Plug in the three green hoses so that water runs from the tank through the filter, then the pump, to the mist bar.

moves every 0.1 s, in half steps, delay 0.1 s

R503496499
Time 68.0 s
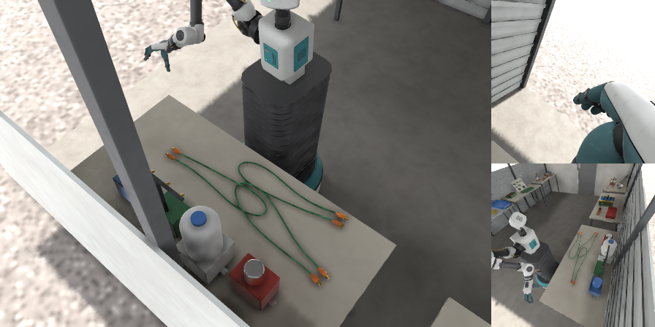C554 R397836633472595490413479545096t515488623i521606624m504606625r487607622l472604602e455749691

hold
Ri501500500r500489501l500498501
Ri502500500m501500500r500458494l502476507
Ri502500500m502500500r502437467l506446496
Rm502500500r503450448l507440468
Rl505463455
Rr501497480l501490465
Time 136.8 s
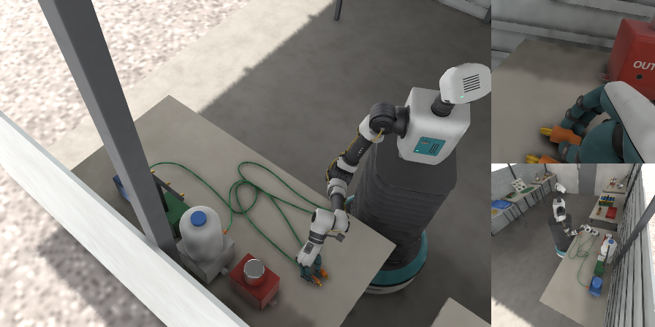C554 R558898405521586453422486440011t515533624i525559625m506558625r490540560l479540554e595888513

R492450507501528498500t501511497i498494498m500493497r500501497l500501498
R489462513503542499500
R487470514502548501500r500501498l500501499
R483476516502550501500t501514496i499493498l500501499
R480482517502552501500t501516495m499491496r499502499
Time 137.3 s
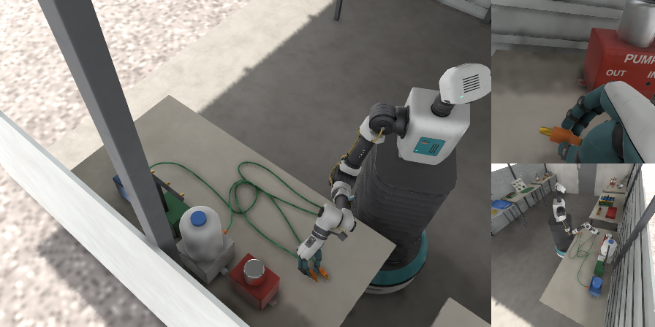C554 R554888407505586450406487468012t515532624i523560625m507558625r490542556l478541551e602889505

R478484518502552501500i499492498l500501500
R476486517502550501500i499492497
R476488517503550499500
R476490517503550499500t501511497i499495498m499494497
R477492515503550499500
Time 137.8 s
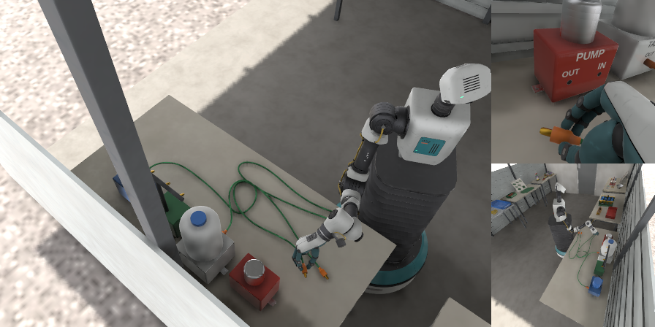C554 R547885412484587454401488511012t515532624i524559625m506558626r490543556l478542551e608887495

R475492514504550502500
R473492514502550501500m500494497
R473494514502550501500
R473496509503550499500
R473498505503550499500
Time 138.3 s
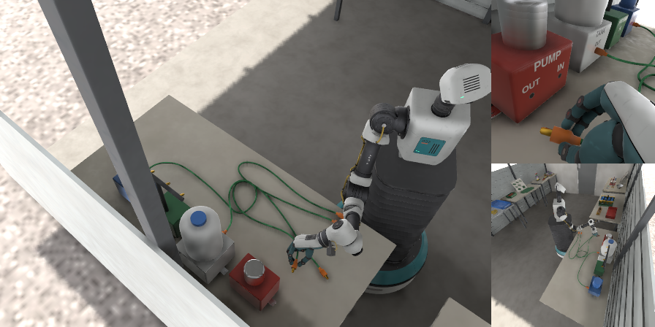C554 R539885415466588466415487552012t515532624i524559625m506558625r490543556l478542551e607881484

R471502499502546501500
R472506498502538501500
R475510492503524499500
R478514485501510498500
R486512484500504500500
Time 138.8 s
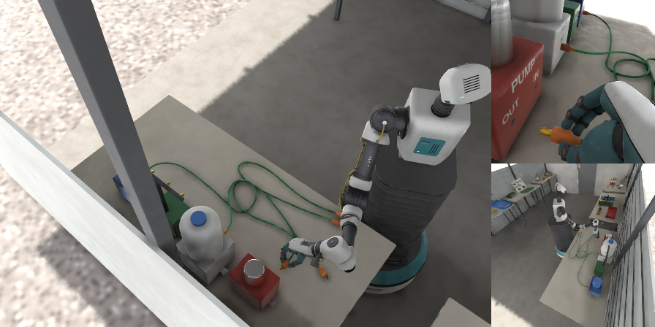C554 R532887414459589478432486572012t515532624i524559625m506558625r490543556l478542551e603873474

hold
hold
hold
hold
R495494496500498500500
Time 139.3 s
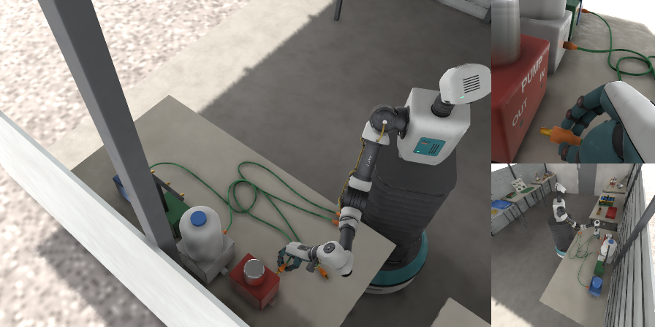C554 R531889413459588478433487573012t515532624i524559625m506558625r490543556l478542551e603872473

R488492488499498502500
R484490483
R486492484
R487492485
R489494486
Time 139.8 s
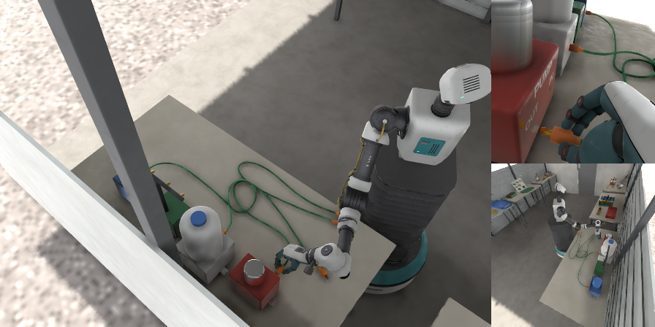C554 R527888409458588478433486573012t515532624i524559625m506558625r490543556l478542551e601868470

R489494486
R490496488
R491496487
R490496484t502512496m500493497
R492496485497498501500t503514496i499494498m500492497
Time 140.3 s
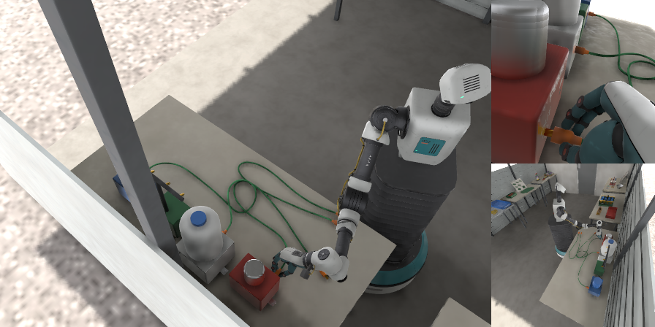C554 R525888406458588478433486573012t514532624i524559625m506559625r490543556l478542551e599864466

Rt503516495i498493498m500491496
R498496495
Rt504515495
hold
Rt504516495i499492497m500490496
R497496492t505522492i499489496m499487494
R496496489t505523492
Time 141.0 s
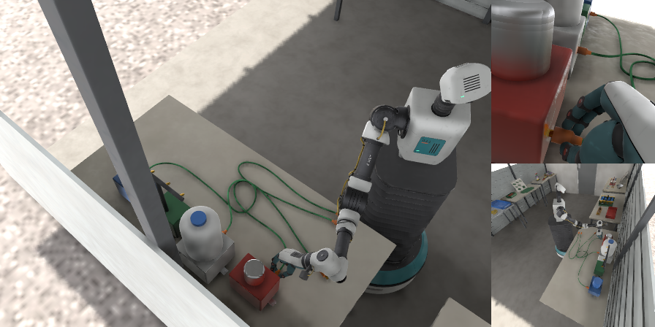C554 R524888405458588478433486573011t513533624i523559625m506559625r490543556l478542551e599864466

R496496485t505523491
R494496479i498489496m500486494
R494496477
R492496476
R494496477
